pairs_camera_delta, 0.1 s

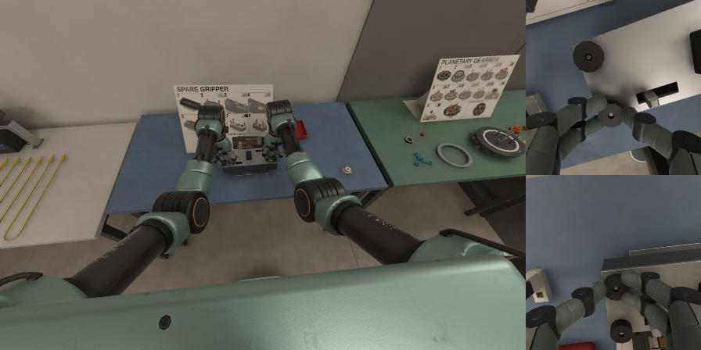R 49 -75 806, 0 54 84, -100 3 -3, 14, tips 0 -15 144, 12 16 145, -12 15 145. L -160 -56 795, 0 54 84, 96 23 -15, 14, tips 0 16 143, 12 -15 145, -12 -16 145. Base. Camera 1530, 0 -54 -84

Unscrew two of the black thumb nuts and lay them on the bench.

R: position x=-1 y=-1 z=+0 rotation rx=-0.1 ry=-15.1 rz=-24.2 grip=-14 thumb thumb_x=+0 thumb_y=+35 thumb_z=-22 index index_x=+0 index_y=-29 index_z=-14 middle middle_x=+0 middle_y=-27 middle_z=-14 | L: position x=+0 y=-1 z=-1 rotation rx=-0.1 ry=-15.8 rz=-24.3 grip=-14 thumb thumb_x=+0 thumb_y=-33 thumb_z=-21 index index_x=+0 index_y=+25 index_z=-12 middle middle_x=+0 middle_y=+29 middle_z=-15 | base forward=+0 left=+0 turn_left=+0.0
